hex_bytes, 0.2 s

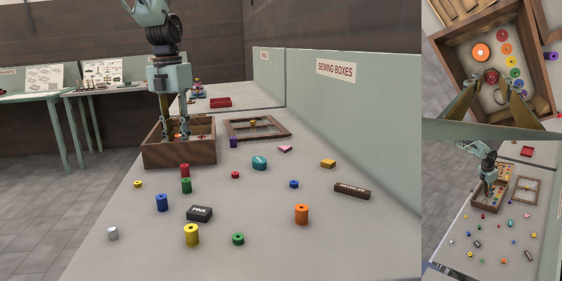R -135 287 915, 0 100 0, 86 0 -51, 44. Base. Camera 328, -3 31 95, 100 9 0

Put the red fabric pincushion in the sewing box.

800800800800800800AE7800800800
